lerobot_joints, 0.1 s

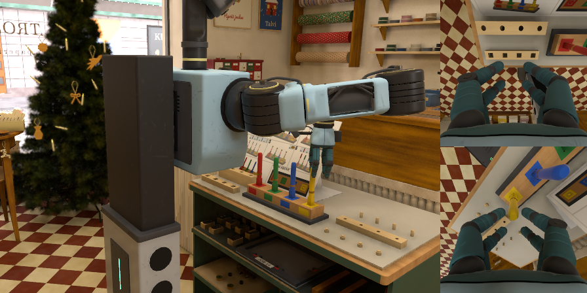R joints 101 42 -102 115 -84 82 -155, 413 -121 158, -1 0 -100, 69 72 0, 24, tips 19 -20 131, 19 20 131, -19 20 131, -19 -20 131. L joints 117 77 -111 128 -82 90 -40, 371 281 195, 0 -1 -100, 0 -100 1, 30, tips 18 23 131, 19 -23 131, -19 -23 131, -19 23 131. Torso joints 690. Base. Camera -482 -801 481, 59 77 -23, 79 -61 1
{"right_j1.pos": 101.4, "right_j2.pos": 42.2, "right_j3.pos": -102.2, "right_j4.pos": 114.9, "right_j5.pos": -83.9, "right_j6.pos": 82.3, "right_j7.pos": -154.9, "right_grip.pos": 22, "right_thumb_x.pos": 18.7, "right_thumb_y.pos": -20.4, "right_thumb_z.pos": 130.7, "right_index_x.pos": 18.6, "right_index_y.pos": 20.2, "right_index_z.pos": 131.3, "right_middle_x.pos": -18.6, "right_middle_y.pos": 20.1, "right_middle_z.pos": 130.9, "right_ring_x.pos": -18.6, "right_ring_y.pos": -19.6, "right_ring_z.pos": 130.9, "left_j1.pos": 117.2, "left_j2.pos": 77.2, "left_j3.pos": -111.1, "left_j4.pos": 128.5, "left_j5.pos": -82.0, "left_j6.pos": 90.3, "left_j7.pos": -39.6, "left_grip.pos": 27, "left_thumb_x.pos": 18.1, "left_thumb_y.pos": 23.0, "left_thumb_z.pos": 130.6, "left_index_x.pos": 18.6, "left_index_y.pos": -23.3, "left_index_z.pos": 131.1, "left_middle_x.pos": -18.6, "left_middle_y.pos": -22.6, "left_middle_z.pos": 131.3, "left_ring_x.pos": -18.6, "left_ring_y.pos": 22.8, "left_ring_z.pos": 131.2, "t1.pos": 690.3, "forward.pos": 0.0, "left.pos": 0.0, "turn_left.pos": 0.0}

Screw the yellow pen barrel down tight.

{"right_j1.pos": 101.8, "right_j2.pos": 41.5, "right_j3.pos": -102.2, "right_j4.pos": 114.5, "right_j5.pos": -84.0, "right_j6.pos": 82.5, "right_j7.pos": -163.0, "right_grip.pos": 22, "right_thumb_x.pos": 18.7, "right_thumb_y.pos": -20.7, "right_thumb_z.pos": 130.5, "right_index_x.pos": 18.6, "right_index_y.pos": 20.6, "right_index_z.pos": 131.3, "right_middle_x.pos": -18.6, "right_middle_y.pos": 20.2, "right_middle_z.pos": 130.8, "right_ring_x.pos": -18.6, "right_ring_y.pos": -19.9, "right_ring_z.pos": 131.0, "left_j1.pos": 117.3, "left_j2.pos": 77.2, "left_j3.pos": -111.0, "left_j4.pos": 128.5, "left_j5.pos": -81.8, "left_j6.pos": 90.4, "left_j7.pos": -39.6, "left_grip.pos": 27, "left_thumb_x.pos": 18.1, "left_thumb_y.pos": 23.8, "left_thumb_z.pos": 130.5, "left_index_x.pos": 18.6, "left_index_y.pos": -23.3, "left_index_z.pos": 131.2, "left_middle_x.pos": -18.6, "left_middle_y.pos": -22.4, "left_middle_z.pos": 131.2, "left_ring_x.pos": -18.6, "left_ring_y.pos": 23.1, "left_ring_z.pos": 131.2, "t1.pos": 688.9, "forward.pos": 0.0, "left.pos": 0.0, "turn_left.pos": 0.0}
